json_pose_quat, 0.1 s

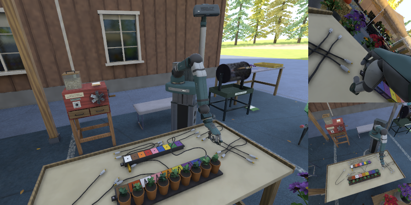R 460 459 73, 12 5 -99, 61 78 11, 27, tips 16 18 106, 16 76 107, 6 43 74. Base. Camera 1363 613 712, -76 -53 -37, -55 83 -5
{"arm": {"position": [0.460, 0.459, 0.073], "rotation": [0.048, 0.327, 0.943, 0.043], "gripper": 0.027, "thumb": [0.016, 0.018, 0.106], "index": [0.016, 0.076, 0.107], "middle": [0.006, 0.043, 0.074]}, "base": [0.000, 0.000, 0.000]}

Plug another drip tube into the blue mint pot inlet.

{"arm": {"position": [0.454, 0.464, 0.038], "rotation": [0.043, 0.328, 0.943, 0.048], "thumb": [0.016, 0.017, 0.106]}}
